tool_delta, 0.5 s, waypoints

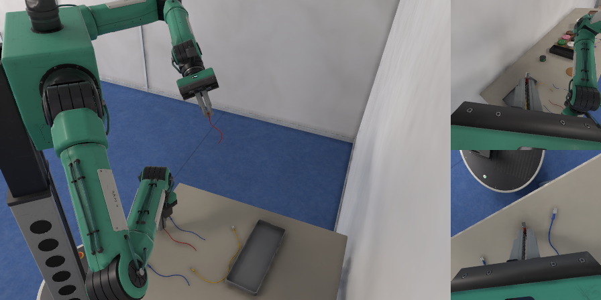R -175 955 792, 0 100 0, 64 0 77, 4. L -30 573 886, 33 45 -83, -93 32 -20, 4. Camera 988, 2 63 78, 100 -3 0

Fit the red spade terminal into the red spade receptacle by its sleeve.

R466546411495506486496 L498499498503514484496
